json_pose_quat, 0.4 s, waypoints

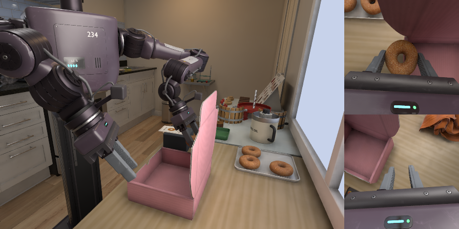R 547 -57 184, 31 48 -82, 84 -55 0, 30. L 426 275 110, 49 23 -84, 42 -91 0, 68. Base. Camera 887 -230 424, -73 61 -30, 64 77 2
{"right": {"position": [0.547, -0.057, 0.184], "rotation": [0.142, -0.838, -0.455, -0.264], "gripper": 0.030}, "left": {"position": [0.426, 0.275, 0.110], "rotation": [0.060, -0.936, -0.209, -0.275], "gripper": 0.068}, "base": [0.000, 0.000, 0.000]}

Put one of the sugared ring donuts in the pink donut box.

{"right": {"position": [0.548, -0.058, 0.184]}, "left": {"position": [0.499, 0.133, 0.105], "rotation": [0.053, -0.943, -0.177, -0.276], "gripper": 0.067}}
